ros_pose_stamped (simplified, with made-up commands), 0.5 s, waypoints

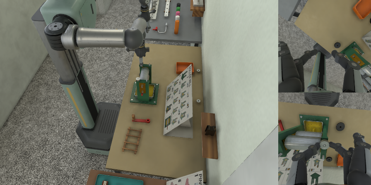R 403 72 251, 0 0 -100, -16 99 0, 20, tips 0 -20 145, 23 82 144, 0 18 146, -23 78 145. L 392 365 324, 0 -1 -100, 63 -78 0, 38, tips 0 29 145, 23 -100 131, 0 -27 147, -23 -103 129. Base. Camera 602 -989 1277, -13 61 -78, 99 15 -5
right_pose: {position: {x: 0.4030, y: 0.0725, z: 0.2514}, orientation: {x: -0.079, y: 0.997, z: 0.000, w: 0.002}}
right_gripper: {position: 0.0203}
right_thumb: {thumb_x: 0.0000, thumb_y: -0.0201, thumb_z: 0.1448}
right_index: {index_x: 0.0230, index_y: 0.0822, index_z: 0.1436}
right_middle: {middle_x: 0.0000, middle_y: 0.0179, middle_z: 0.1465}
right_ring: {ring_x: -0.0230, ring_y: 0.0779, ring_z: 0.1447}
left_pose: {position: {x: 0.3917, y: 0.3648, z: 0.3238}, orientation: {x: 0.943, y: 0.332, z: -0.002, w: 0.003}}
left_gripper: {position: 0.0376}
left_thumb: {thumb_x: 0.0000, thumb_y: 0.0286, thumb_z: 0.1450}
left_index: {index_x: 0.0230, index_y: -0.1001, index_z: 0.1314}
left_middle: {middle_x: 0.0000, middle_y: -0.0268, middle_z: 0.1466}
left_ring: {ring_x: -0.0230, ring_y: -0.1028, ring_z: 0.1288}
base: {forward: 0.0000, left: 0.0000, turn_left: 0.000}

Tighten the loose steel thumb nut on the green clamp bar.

right_pose: {position: {x: 0.4029, y: 0.0731, z: 0.2519}, orientation: {x: 0.428, y: 0.904, z: 0.001, w: 0.001}}
right_gripper: {position: 0.0054}
right_thumb: {thumb_x: 0.0000, thumb_y: -0.0057, thumb_z: 0.1394}
right_index: {index_x: 0.0230, index_y: 0.0789, index_z: 0.1447}
right_middle: {middle_x: 0.0000, middle_y: -0.0038, middle_z: 0.1371}
right_ring: {ring_x: -0.0230, ring_y: 0.0776, ring_z: 0.1449}
left_pose: {position: {x: 0.3919, y: 0.3647, z: 0.3238}, orientation: {x: 0.943, y: 0.332, z: -0.001, w: 0.003}}
left_gripper: {position: 0.0375}
left_thumb: {thumb_x: 0.0000, thumb_y: 0.0281, thumb_z: 0.1452}
left_index: {index_x: 0.0230, index_y: -0.1033, index_z: 0.1283}
left_middle: {middle_x: 0.0000, middle_y: -0.0270, middle_z: 0.1466}
left_ring: {ring_x: -0.0230, ring_y: -0.1035, ring_z: 0.1286}
